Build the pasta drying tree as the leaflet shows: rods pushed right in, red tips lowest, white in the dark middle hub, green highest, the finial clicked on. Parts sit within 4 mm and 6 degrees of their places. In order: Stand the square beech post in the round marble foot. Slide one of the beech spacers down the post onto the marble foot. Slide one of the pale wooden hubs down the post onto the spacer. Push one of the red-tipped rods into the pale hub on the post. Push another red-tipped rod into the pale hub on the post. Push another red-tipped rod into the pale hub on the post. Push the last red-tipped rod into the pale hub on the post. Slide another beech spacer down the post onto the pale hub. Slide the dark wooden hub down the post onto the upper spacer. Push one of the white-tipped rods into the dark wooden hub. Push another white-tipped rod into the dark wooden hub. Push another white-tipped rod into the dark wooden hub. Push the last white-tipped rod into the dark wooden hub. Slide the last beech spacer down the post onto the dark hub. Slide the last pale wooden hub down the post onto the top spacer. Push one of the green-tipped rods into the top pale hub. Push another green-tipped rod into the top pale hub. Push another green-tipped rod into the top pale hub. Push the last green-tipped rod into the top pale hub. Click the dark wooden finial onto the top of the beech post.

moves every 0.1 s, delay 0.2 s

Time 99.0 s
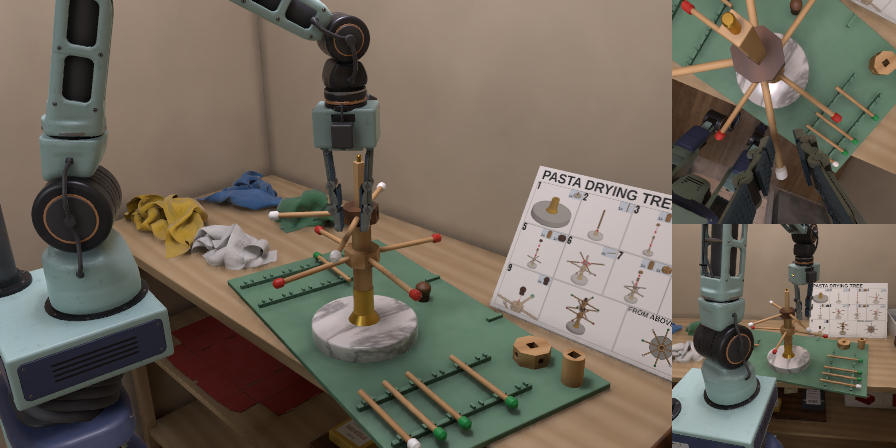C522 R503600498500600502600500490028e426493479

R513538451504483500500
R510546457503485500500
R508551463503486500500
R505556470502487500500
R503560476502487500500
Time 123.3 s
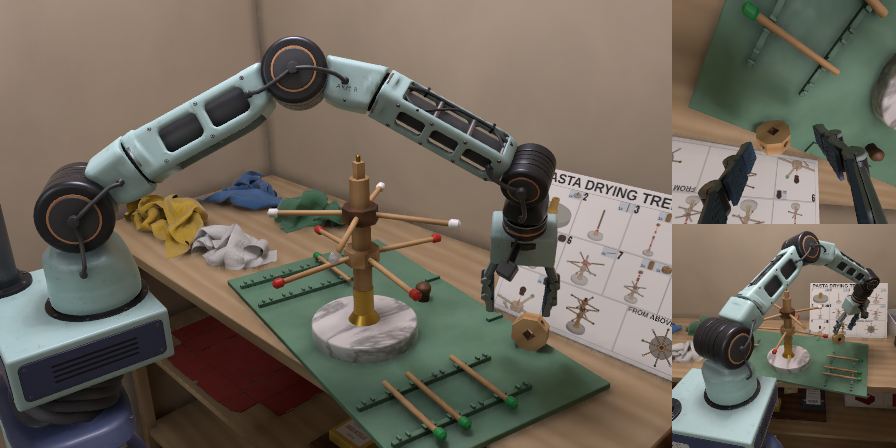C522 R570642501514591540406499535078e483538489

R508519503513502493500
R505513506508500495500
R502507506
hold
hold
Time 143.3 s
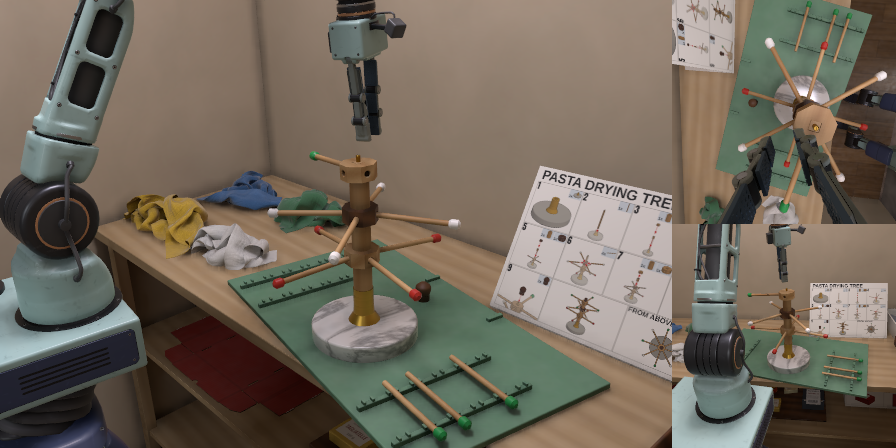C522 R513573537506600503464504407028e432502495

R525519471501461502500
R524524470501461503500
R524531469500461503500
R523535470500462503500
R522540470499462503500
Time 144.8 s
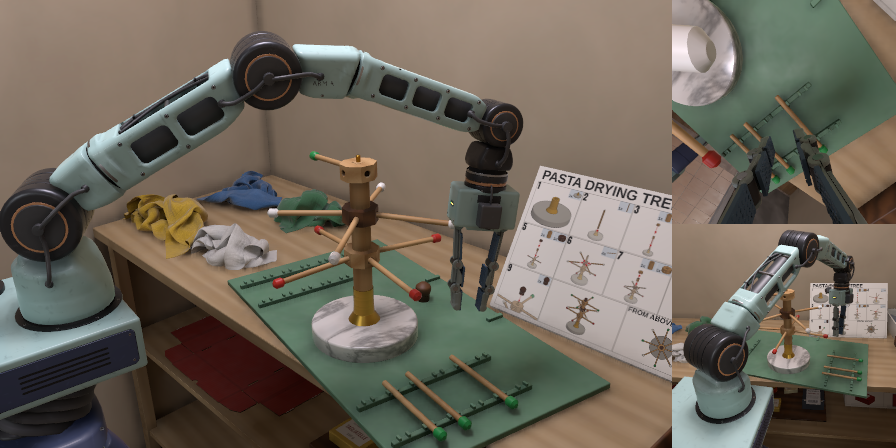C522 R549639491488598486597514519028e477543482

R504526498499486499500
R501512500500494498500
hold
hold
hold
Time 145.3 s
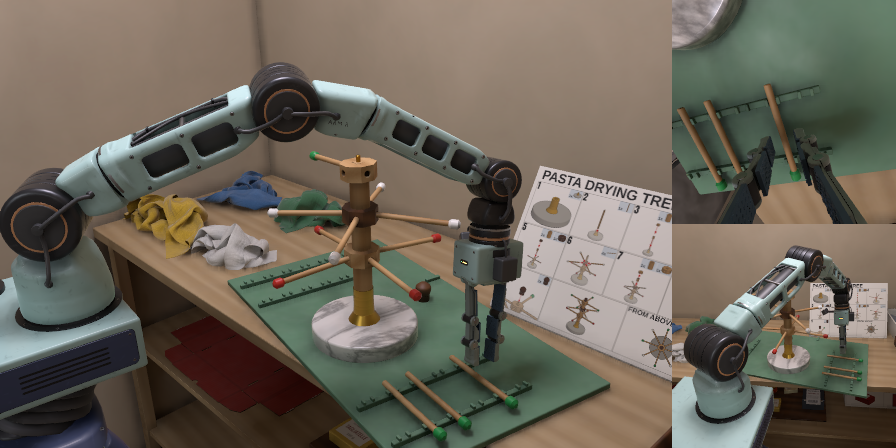C522 R552655488494598482587514548028e479548482

R497510500499501500500
R494520499
R496523499
R499519499500500500472
R500511500
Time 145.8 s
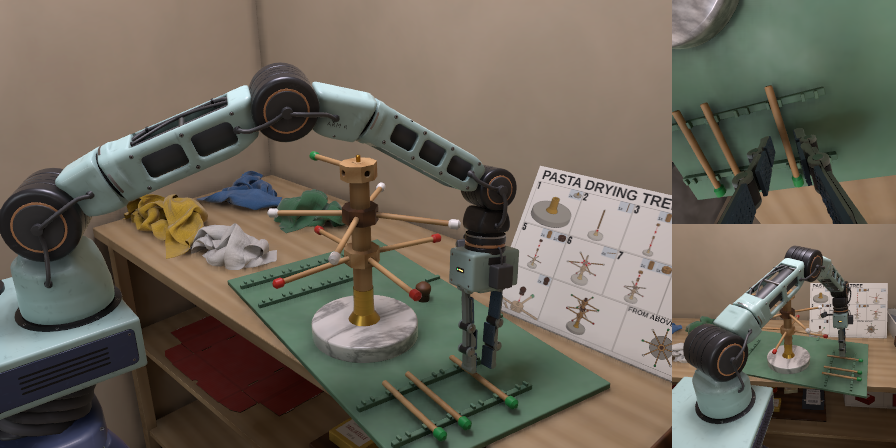C522 R550661488494598481587514547028e480550483

hold
hold
hold
hold
R500498501
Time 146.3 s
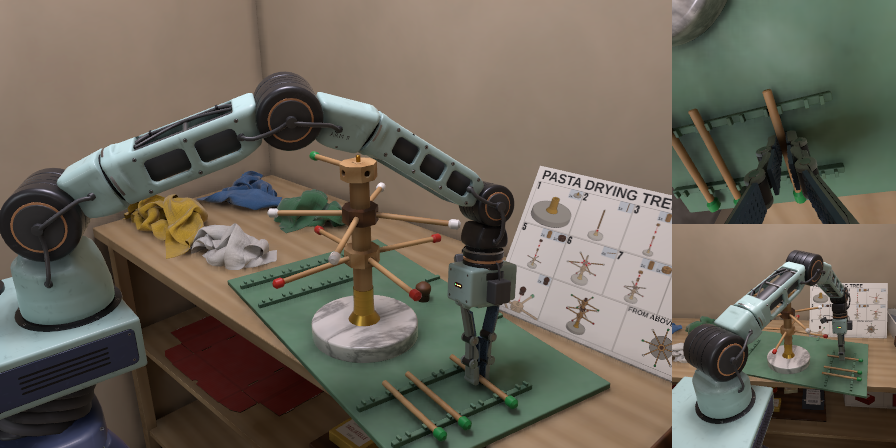C522 R550664487494598481587514547008e481552483

R500488501500498500500
R500474501500495500500
R500458501500489500500
R500447502501484499500
R501441505501481499500
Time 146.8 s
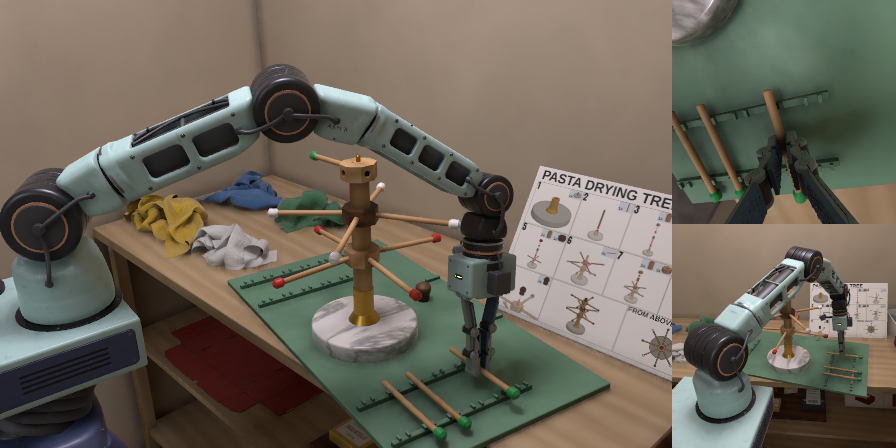C522 R550657488496598480584514552008e478544482

R501440509501479500500
R501441514501478500500
R501442519501477500500
R499445526501475500500
R498449533502472500500
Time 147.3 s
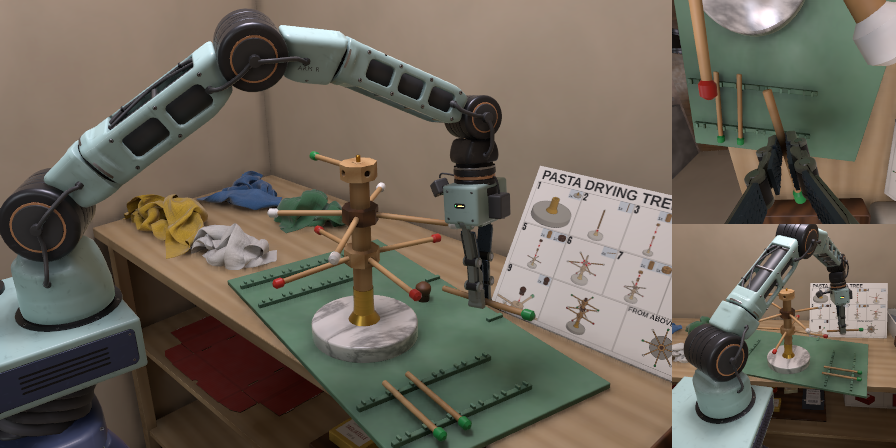C522 R551624493505598483558511581008e467526480

R496455539503470500500
R494460545503469500500
R490468550503469500500
R486474553503468500500
R480478552503469500500
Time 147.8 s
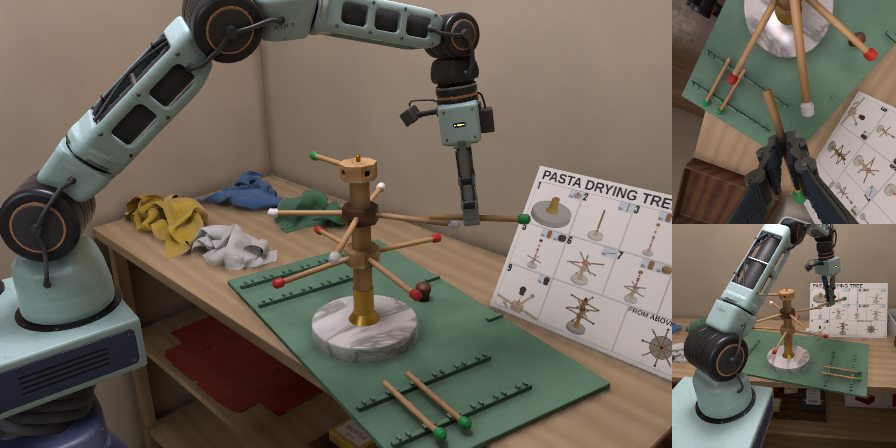C522 R549599514513599492506507600008e461519482

R475480551503470501500
R471482543503477501500
R471485534503485501500
R476492520502492501500
R486502506
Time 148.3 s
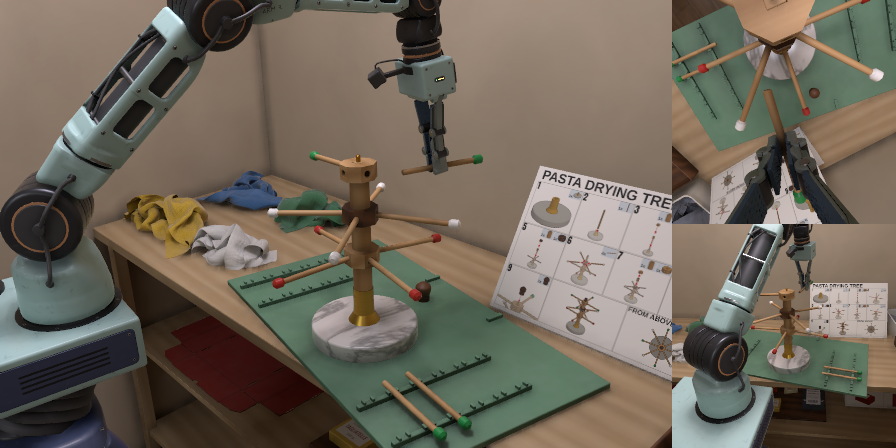C522 R536587541513599504455502590008e455514485

R494504501
hold
hold
hold
R495499496500499500500
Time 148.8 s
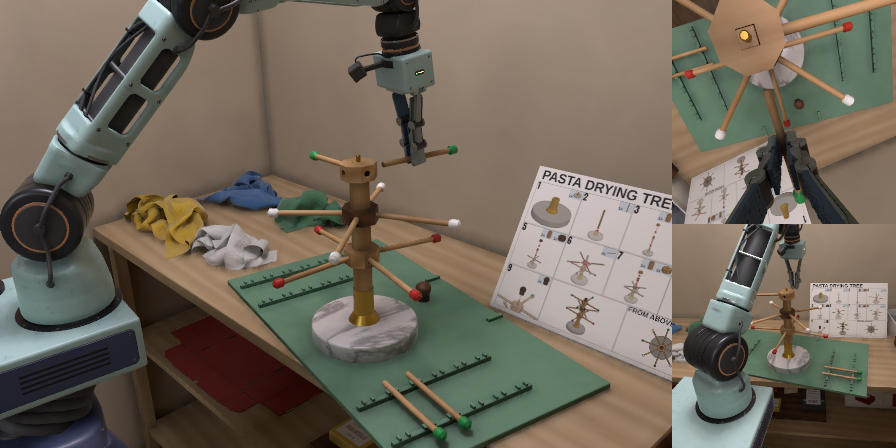C522 R531587544512599506452501588008e454513485

R489499493
R488498493
R490499494
R491501495
R491501495
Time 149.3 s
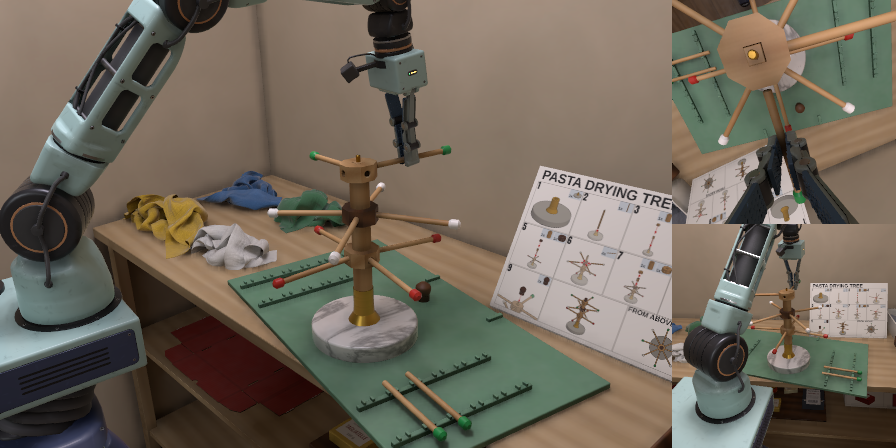C522 R527586542513599506451501587008e449509482

R490500494
R491500494
R494500497
hold
hold
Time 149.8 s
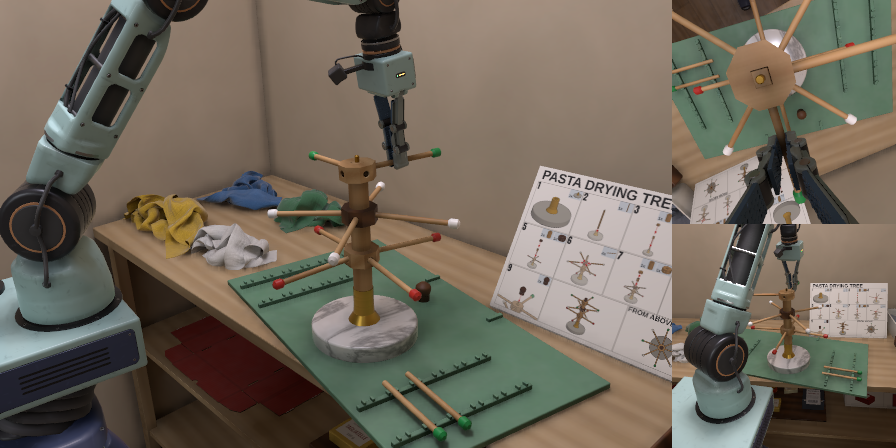C522 R522587539512599506451501587008e445505480

hold
R500500500500500500520
hold
hold
hold
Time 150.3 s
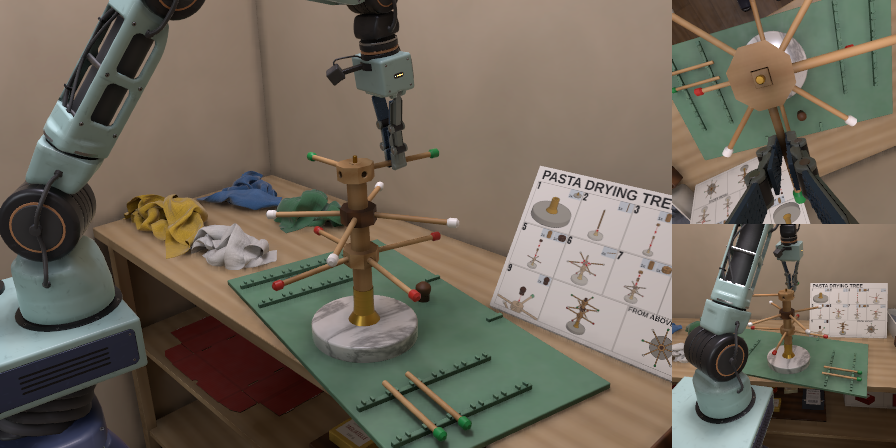C522 R521587539512599506451501587012e445506480

R500498500
R499490499
R498481498500501500500
R500481492500506500500
R503486483500513500500
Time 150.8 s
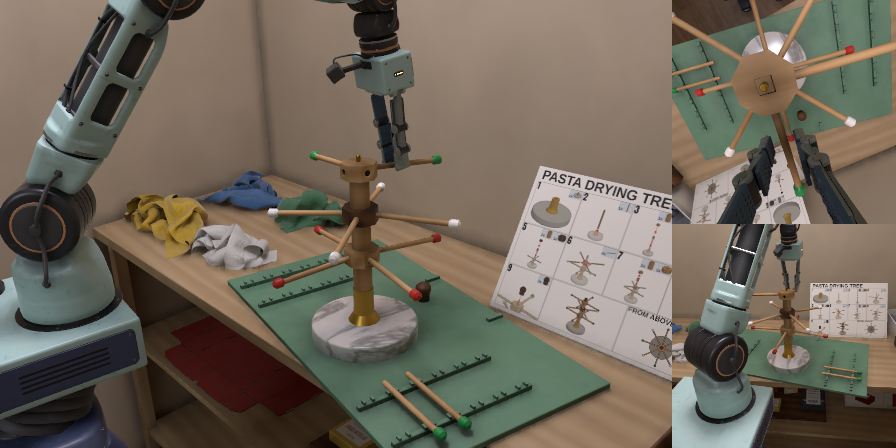C522 R521584538512599506451501587028e444505480

R507492466500522501500
R510498452499529502500
R510510446499532504500
R510521445499532506500
R509531449500529506500
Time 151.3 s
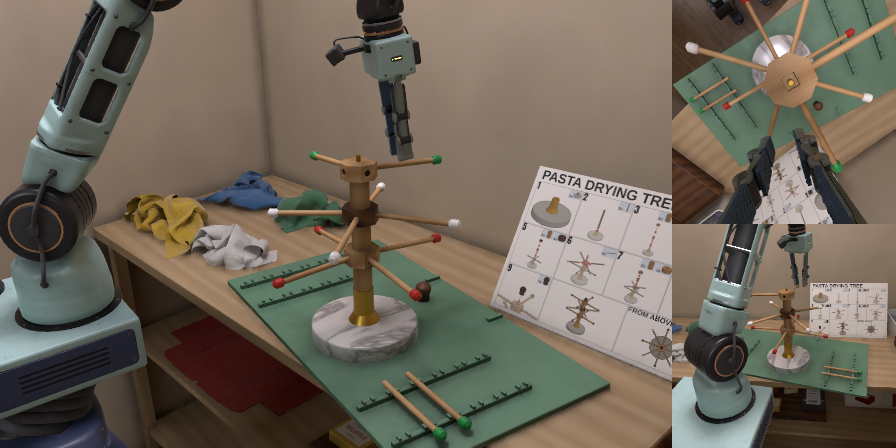C522 R524579522512599501487501599028e441503476

R507538454501527506500
R506543459501525506500
R506546463502523506500
R505549466502521505500
R505550469502520504500
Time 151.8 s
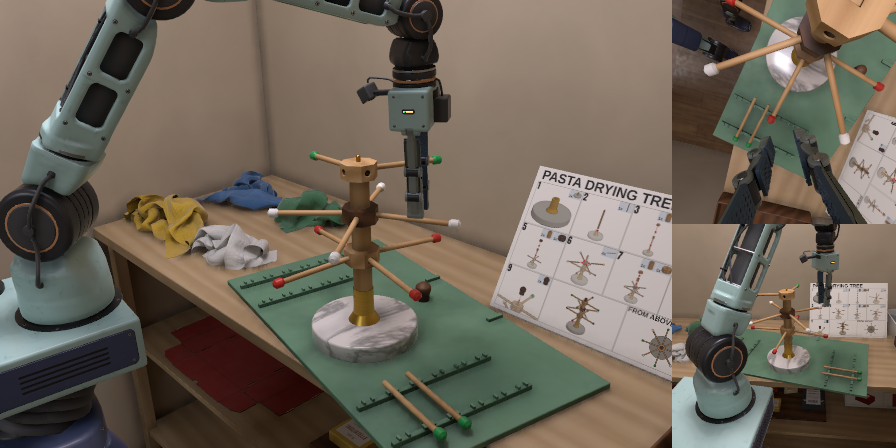C522 R528599496499600500539501592028e449507470

R504553471503519504500
R505554473503518503500
R505556475503518502500
R505554480503517502500
R504555481502517502500
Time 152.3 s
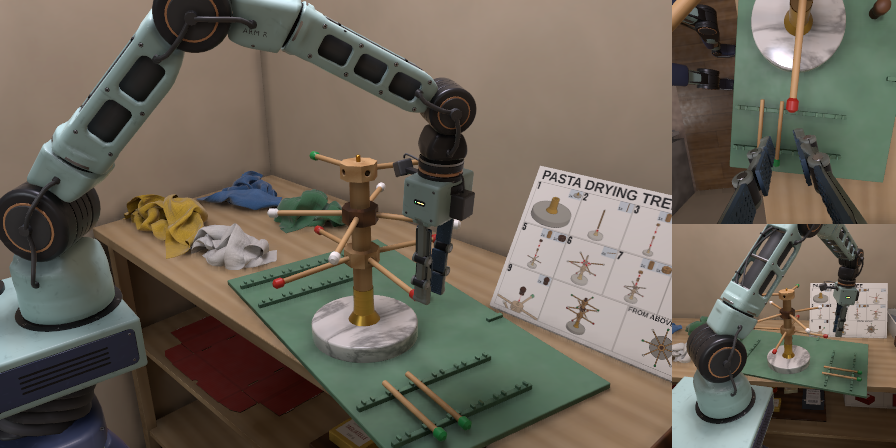C522 R531627480492599507570501572028e460518462

R504551485501516501500
R502538491501512500500
R501525497500507499500
R500512499500504499500
hold
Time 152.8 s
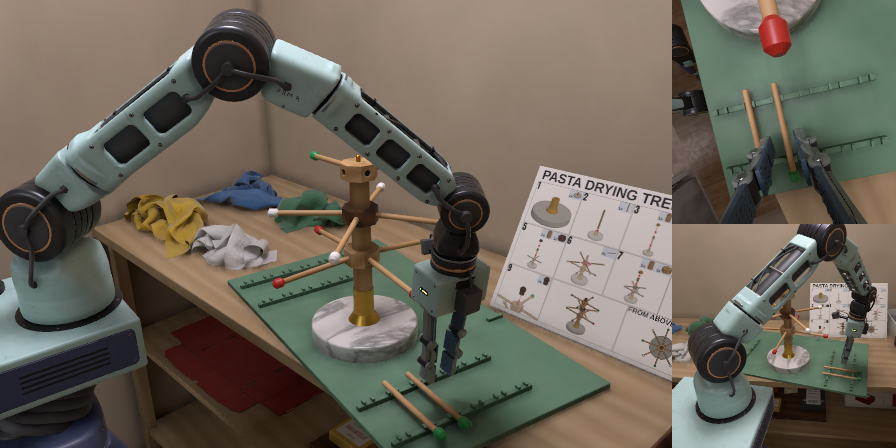C522 R532653472492599512587501550028e470530458

hold
hold
R500511501499499499500
R500522501
R499524500
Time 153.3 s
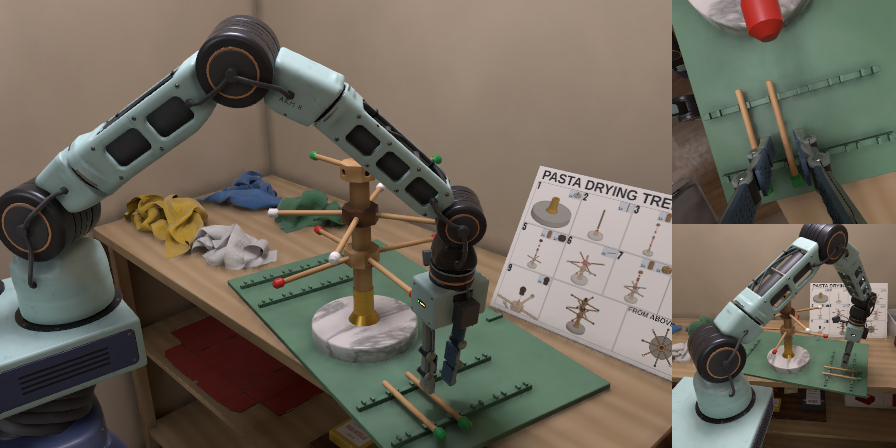C522 R532655472493599512588500548028e470531458

R500517500500500500472
R500509500
hold
hold
hold
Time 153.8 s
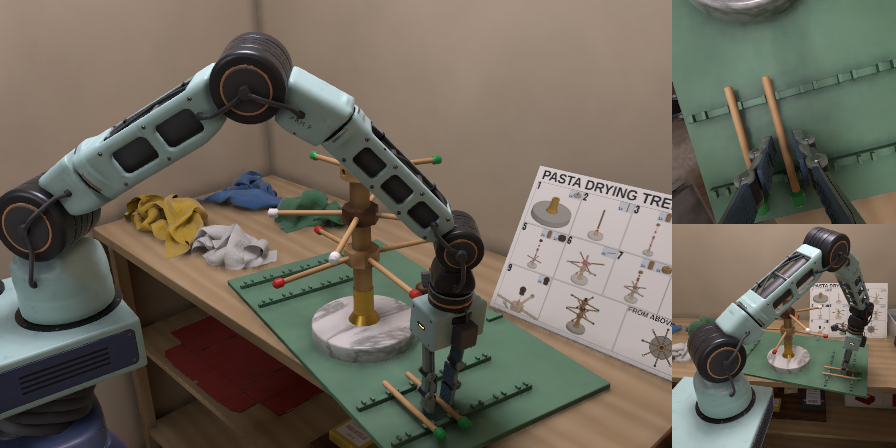C522 R532665472493599512587500549015e473535458

hold
R500498500
R499487500
R498473499
R494456494
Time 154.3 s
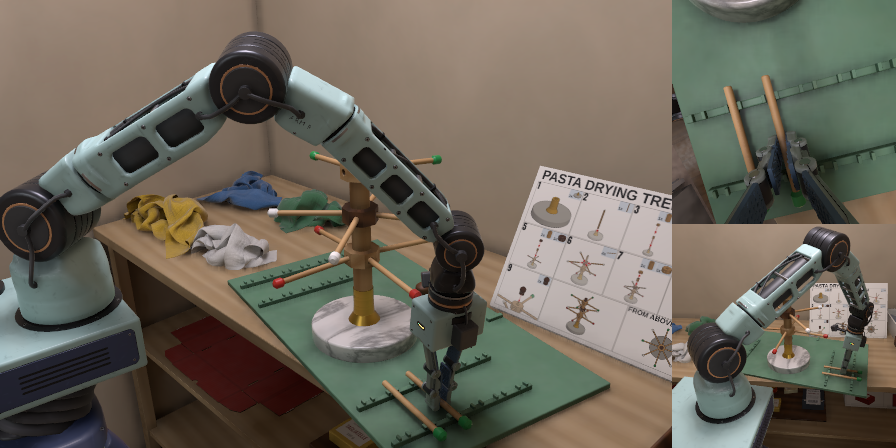C522 R532664472493599512587500549008e472534458

R490445491
R489439492
R490438498
R492439507
R494439516
